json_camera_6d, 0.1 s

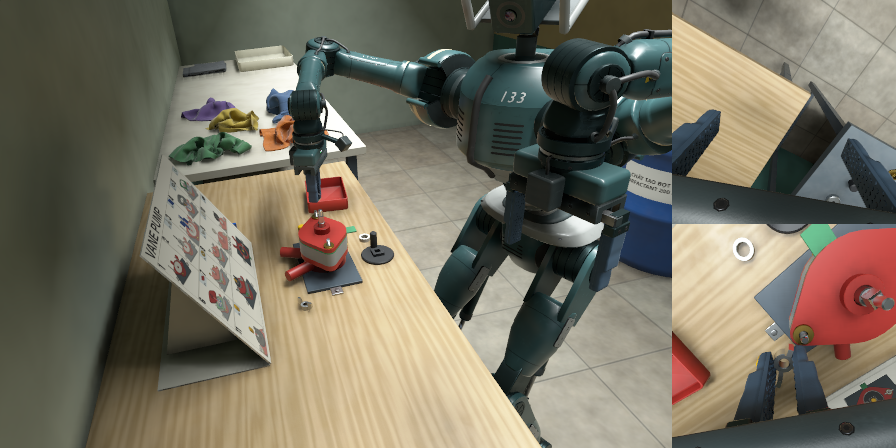R -48 -68 1119, 7 86 50, -22 50 -84, 17. L 257 36 576, 8 87 49, 50 40 -77, 110. Base. Camera 624, -8 -87 -49
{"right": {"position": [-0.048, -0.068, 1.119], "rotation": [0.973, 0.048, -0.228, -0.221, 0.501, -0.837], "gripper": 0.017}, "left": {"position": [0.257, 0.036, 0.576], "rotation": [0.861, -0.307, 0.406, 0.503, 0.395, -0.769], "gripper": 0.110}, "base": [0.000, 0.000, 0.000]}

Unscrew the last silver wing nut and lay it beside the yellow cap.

{"right": {"position": [-0.046, -0.053, 1.164], "rotation": [0.976, 0.037, -0.215, -0.203, 0.509, -0.836], "gripper": 0.009}, "left": {"position": [0.257, 0.036, 0.577], "rotation": [0.861, -0.307, 0.406, 0.503, 0.394, -0.769], "gripper": 0.110}, "base": [0.000, 0.000, 0.000]}
